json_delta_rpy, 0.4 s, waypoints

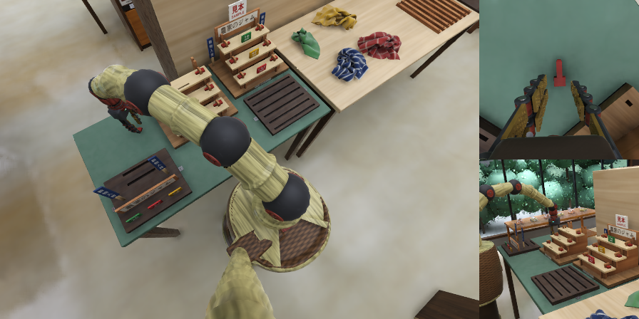R 753 294 25, 0 0 -100, 71 -71 0, 40. Base. Camera 27 164 911, 29 -21 -93, -57 -82 1

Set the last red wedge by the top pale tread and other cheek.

{"arm": {"position": {"x": 0.2, "y": -1.3, "z": -24.4}, "rotation": {"roll": 0.0, "pitch": 0.0, "yaw": -0.1}}}
